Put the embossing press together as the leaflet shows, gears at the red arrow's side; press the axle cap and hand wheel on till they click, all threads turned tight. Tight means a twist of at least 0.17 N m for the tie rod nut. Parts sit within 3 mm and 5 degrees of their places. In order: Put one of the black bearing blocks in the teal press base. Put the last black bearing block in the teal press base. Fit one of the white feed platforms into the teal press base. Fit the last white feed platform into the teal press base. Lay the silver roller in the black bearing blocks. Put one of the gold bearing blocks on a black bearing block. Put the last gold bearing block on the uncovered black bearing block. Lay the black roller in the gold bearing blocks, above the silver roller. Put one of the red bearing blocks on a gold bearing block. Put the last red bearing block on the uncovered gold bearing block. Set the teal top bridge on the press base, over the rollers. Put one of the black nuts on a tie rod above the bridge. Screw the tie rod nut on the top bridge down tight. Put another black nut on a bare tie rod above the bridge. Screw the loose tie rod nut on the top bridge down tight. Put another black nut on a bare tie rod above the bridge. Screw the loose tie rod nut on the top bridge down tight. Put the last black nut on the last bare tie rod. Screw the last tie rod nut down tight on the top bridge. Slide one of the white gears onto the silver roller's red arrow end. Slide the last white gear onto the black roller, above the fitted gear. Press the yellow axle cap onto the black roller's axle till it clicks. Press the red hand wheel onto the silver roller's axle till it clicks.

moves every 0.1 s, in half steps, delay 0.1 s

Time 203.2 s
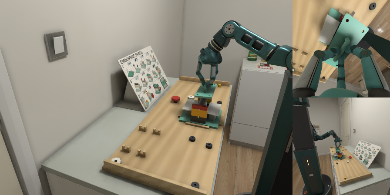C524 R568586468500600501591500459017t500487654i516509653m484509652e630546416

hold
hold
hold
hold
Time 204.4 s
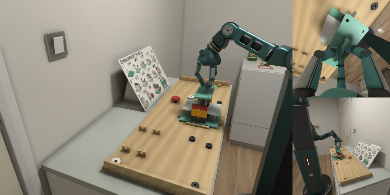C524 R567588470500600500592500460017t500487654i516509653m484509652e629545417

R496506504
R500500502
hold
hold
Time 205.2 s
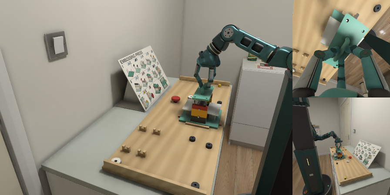C524 R567589470495600504592506460017t500487654i516509653m484509652e631546415

R502504496
R502508500
R500508502
R500508500
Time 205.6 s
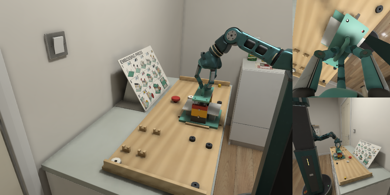C524 R567590469493600505592508461017t500487654i516509653m484509652e633547414

R500510500
R502510498
hold
hold
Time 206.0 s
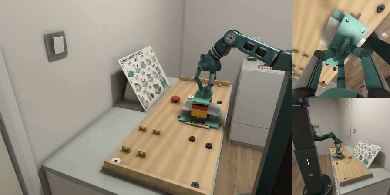C524 R567593469493600505592508461017t500487654i516509653m484509652e633547413

R500498500
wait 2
R500504500
R500512500
R500514500
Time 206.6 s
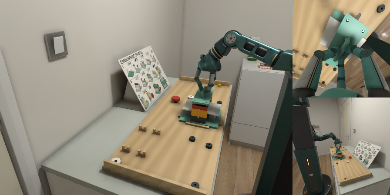C524 R567594470493600505592508461017t500487654i516509653m484509652e633547413

R500510500
R500504500
hold
R502498498
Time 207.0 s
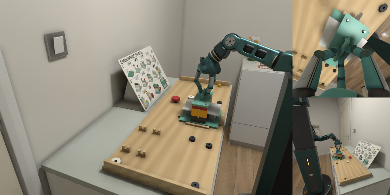C524 R567596470493600505592508461017t500487654i516509653m484509652e633547413

hold
R500500500t500516492i499500499m501500500
R500500500t500505498i499500500
Rt500499500i501500500m500500499
Rt500499500m500500499
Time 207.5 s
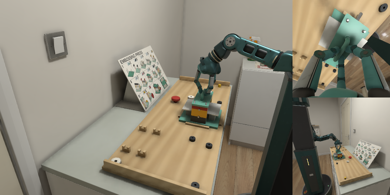C524 R567596470493600505592508461020t500485655i518510653m483510653e633547413

Rt500499500i501501500m499501500
Rt500499499i502501500m498501500
Rt500494499i505503500m495503500
Rt500486498i510506499m489506500
Rt500485498i511507499m487507500
Rt500491499i507504499m492504500
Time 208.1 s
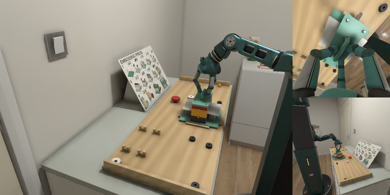C524 R567596470493600505592508461032t500478654i522513653m478513652e633547413

Ri501501500m498501500
Rt500501500i498499500m503498500
Ri497498500m504498500
Ri498499500
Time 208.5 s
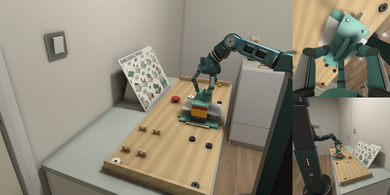C524 R567596470493600505592508461046t500470653i527516652m472516653e633547413

hold
hold
R500498500
R500486500
R500474500
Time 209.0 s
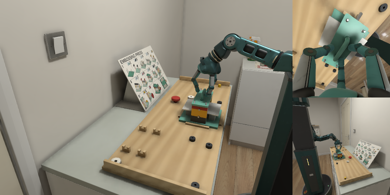C524 R567595470493600505592508461043t500470653i526515652m474515652e633547413

R500480500
R500492500
hold
hold
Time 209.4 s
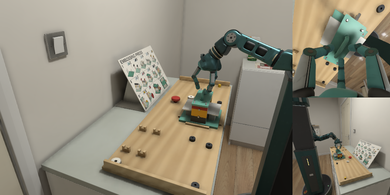C524 R567592470493600505592508461043t500470653i526515652m474515652e633547414

R497484492500494500500t500503500i498499500m502499500
R492470479500486500500t500504499i496498499m504498499
R485476466500476498500t500510496i488493495m512493495
R480490458500468496500t500502500i499499500m502499500
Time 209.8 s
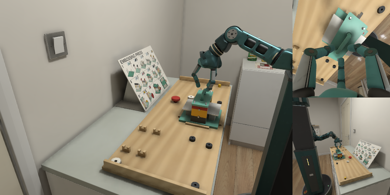C524 R565588465493600505595508471034t500475651i522513651m478513651e632547413

R478498454500466498500t500506498i493496497m507496497
R478500454498466498500t500496502i504503503m495503503
R481502452498466498500
R479502452500464498500m495503502
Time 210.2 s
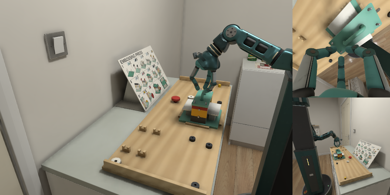C524 R561588456494600503600506493029t500477651i519511651m481511651e631547412

R480508454498464498500
R478514454498466498500
R479524452498466496500
R479532452498466496500
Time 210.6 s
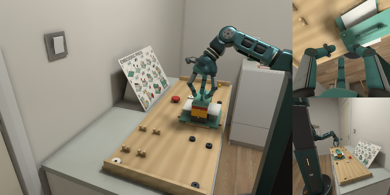C524 R556591444496600502597503523036t500474652i522513653m477513652e629546411

R478542454500464498500
R478548454500464500500
R481554452498466498500
R481556452498466498500
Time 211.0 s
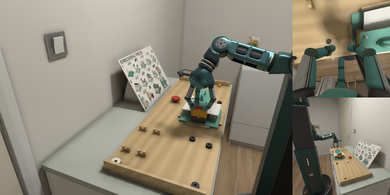C524 R551601434498600501587501548036t500474652i522513653m477513652e625546410

R479558452498466498500
R478556456500466498500
R482548462500470500500
R487536471500478500500
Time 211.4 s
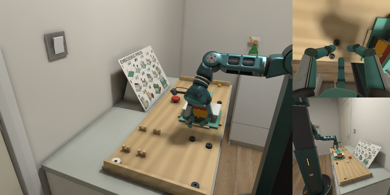C524 R547614424500600500573500569036t500474652i522513653m477513652e619543410

R496520483498488500500
hold
R502500500
hold
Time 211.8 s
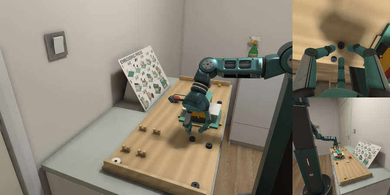C524 R546616422500600500569500573036t500474652i522513653m477513652e617543410

R500502500
R500514500
R498526500
R500534498502500500500
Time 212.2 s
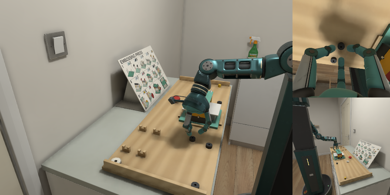C524 R546619422500600499569500573036t500474652i522513653m477513652e616542410

R500538500
R500532500
R500520500
R500510500
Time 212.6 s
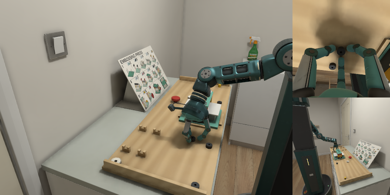C524 R546626422500600500569500573036t500474652i522513653m477513652e613541411

R500502500
hold
hold
Rt500502500i498499500m502499500
Rt500505500i496497500m504498500
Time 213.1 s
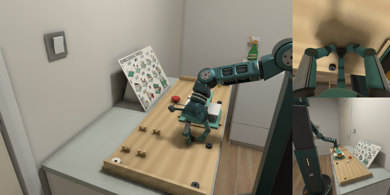C524 R546626422500600500569500573036t500474652i522513652m477513652e613541411

hold
Rt500505500i495497500m504498500
Rt500505500i495497500m504498500
Ri495497500m504498500
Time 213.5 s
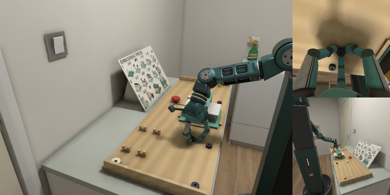C524 R546626422500600501569500573024t500480652i518510653m482511652e613541411

Rt500505500i495497500m504498500
Rt500502500i495497499m504498500
Rt500503498i494497497m504497498
Rt500507496i489494494m510494495
Rt500511494i485492491m514492492
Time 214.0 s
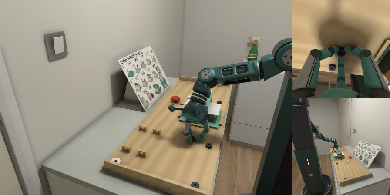C524 R546626422500600501569500573020t500482653i516509653m483510653e613541411

Ri487492492
Rm512493493
Ri488493493
hold
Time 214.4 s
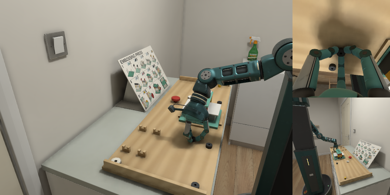C524 R546626422500600500569500573018t500483652i514508652m485509652e613541411

R500496500
R500480502
R501462508500498500500
R505444527500488500500
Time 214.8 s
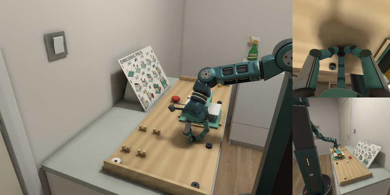C524 R546623422500600500569500573018t500483652i514508652m485509652e615542411

R510432545500480500500
R512424563500472498500
R515422574500468498500
R515422576498466498500
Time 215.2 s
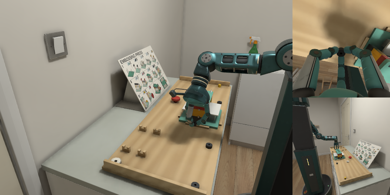C524 R548608433499600501555500583018t500483652i514508652m485509652e615540417

R515426576498466498500
R513436576500466500500
R513452570500468498500
R511480551500478498500
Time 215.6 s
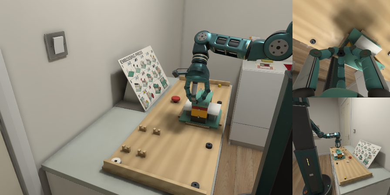C524 R551593450499600500532500595018t500483652i514508652m485509652e609533428

R507506529500488498500
R503512512500494498500
R500504502500498500500i488492494m511492494
Ri488492494m511492494
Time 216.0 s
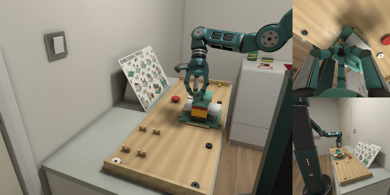C524 R553593455500600500524500597018t500483652i514508652m485509652e608530431

Ri488492494m511492494
R500502500i488492494m511492494
R500510500i488492493m511492493
R500518500i488492493m511492493
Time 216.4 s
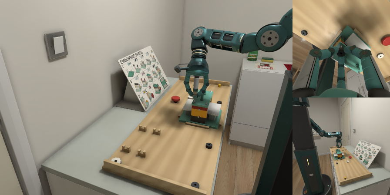C524 R553594455500600500524500597018t500483652i515508652m485509652e608530431

R500520500i488492493m511492493
R500516500i488492493m511492494
R500512500i488492493m511492494
R500510500i488492493m511492494
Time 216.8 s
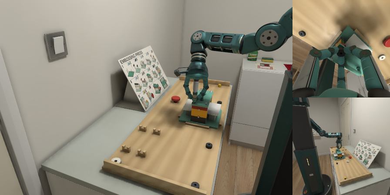C524 R552597455500600500524500597018t500483652i514508652m485509651e607530431

R500510500i489491493m511492494
R500508500i489491493m511491494
R500504500i489491493m511491494
Ri489491494m511491494
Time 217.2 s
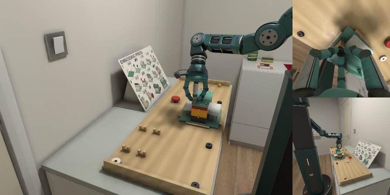C524 R553600455500600500524500597018t500483652i514508652m484509652e607529431

Ri489491494m511491494
Ri489491494m511491494
R500500500500506500500i489491494m511491494
R500500500500538500500i489491494m511491494
R500500500500572500500i489491494m511491494
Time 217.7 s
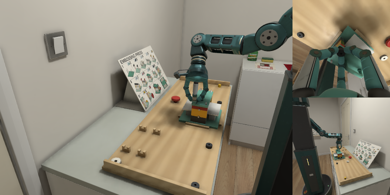C524 R553600455500600500536500593018t500483652i514508652m484509652e609531430

R500500500500588500500i489491494m511491494
R500500500500590500500i489491493m511491493
R500500500502590500500i489491493m511490493
R500502500502590500500i489491493m511490493
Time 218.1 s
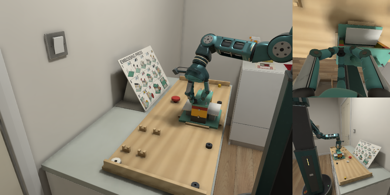C524 R553600455501600500586499550018t500483652i514508652m484509652e618540422

R498500498500590500500i489491494m511490494
R498500498500590500500i489491494m511490494
R498500500500590502500i489491494m511490494
R498500500502584502500i489491493m511490493
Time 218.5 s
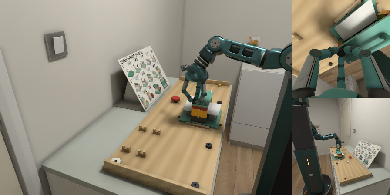C524 R553600455500600499599500484018t500483652i515508652m484509652e624544415

R498500498502552500500i489491493m511490493
R496500500500518500500i489491493m511490493
Ri489491493m511490493
R498500500500500500500i488491493m511490493
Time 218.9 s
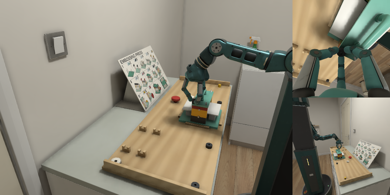C524 R553600455500600500592500461018t500484651i515509652m484509652e624545413

Ri488491493m511490493
Rt500507497i491493495m508492495
Rt500502499i497498499m503497499
R498496500t500499500i501500500m499500500
R498486500t500499500i501501500m499501500
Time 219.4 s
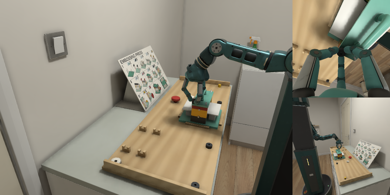C524 R553600455500600500592500461018t500483652i515509652m484509652e624545413

R500478498t500498500i501501500m499501500
R502482498i501500499
Rt500498500i502501500
Rt500498500m499501500
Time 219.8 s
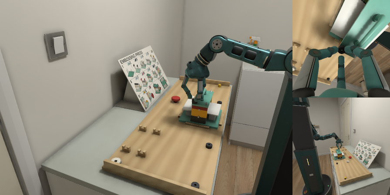C524 R553596455499600500592501461023t500481652i517510652m483510652e625545413

hold
R500502500500492498500t500501501i497498500m502499500
R500502500500456498500t500503501i496498500m504498500
R500500500500418500500t500504501
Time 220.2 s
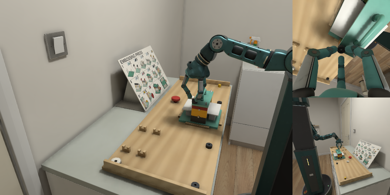C524 R553596455500600500593500464025t500479652i518510653m482510652e624545413

R500498502500398500500t500502499i497498499m502499499
R500498502500392500500t500506497i492495496m507496497
R500500502498390500500t500502500i499499500m501500500
R498500502498390500500t500504499i496498498m504498498
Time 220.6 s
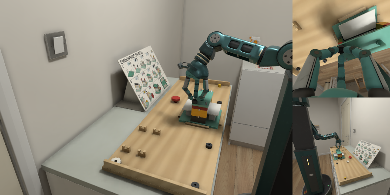C524 R553596455501600501590499543011t500485651i511506651m488507651e619540422

R498500500498390500500t500506498i494496497m507496497
R500500500498390500500t500498501i503502502m498501502
R500498500500390500500
R500498500500396500500t500495502i506503503m495503503
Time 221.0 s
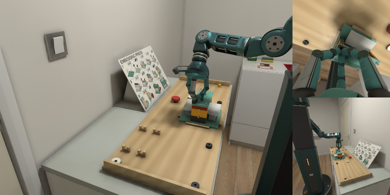C524 R553597455500600500538500592003t500489650i508505650m491505650e610533429

R500506500498434498500
R500514500500480498500
R500514500500538500500
R500510500500586500500
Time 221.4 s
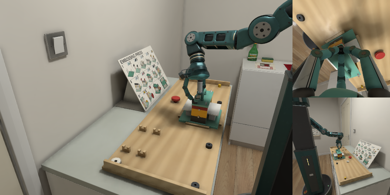C524 R553598455500600500493500600014t500484652i513508652m487508652e603526433

R500508500500608500500
R500508500500612500500
R500508500500612500500m499501501
R500508498500612500500
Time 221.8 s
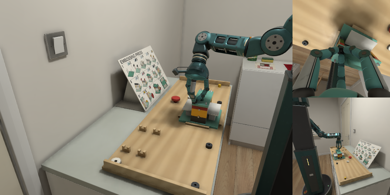C524 R553598455501600500565499576015t500484652i514508653m487508652e615537425

R500508498502612502500
R500508498502612502500
R500508498502610502500
R500506500502606502500t500501501
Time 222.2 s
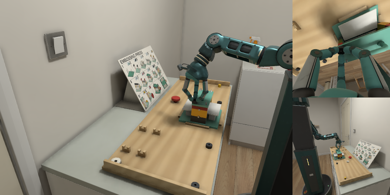C524 R553598455501600500599499513015t500484652i514508653m486508652e622543418

R500500500500572502500
R498492500500526500500
R500492500502472500500
R500496500502424500500
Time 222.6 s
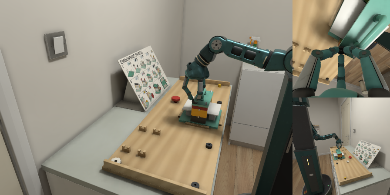C524 R553597455501600500594499466015t500485653i514508653m486508653e624545414

R500498500500400500500
R500496500498392502500t500499500
R500498502498390502500
R498500502500390500500m501500500
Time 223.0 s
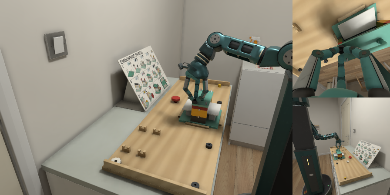C524 R553597455501600500592499539015t500485653i514508653m486508653e619540422

R498500502500390500500
R500498502498390500500
R500498500498390500500
R498498500500392500500
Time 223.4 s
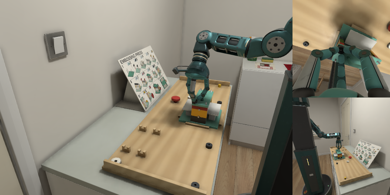C524 R553597455500600501532499595015t500484653i514508653m486508653e608530431

R498504498500424500500
R500512498
R502514500500528498500
R500510502500578500500t500500499
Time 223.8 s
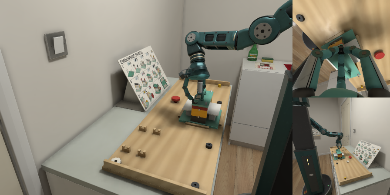C524 R553598455500600500488500599015t500484653i514508653m487508652e602524433

R500508500500604500500
R500508498500612500500t500501499
R500508498500612502500m498501501
R500508498500612502500t500502500
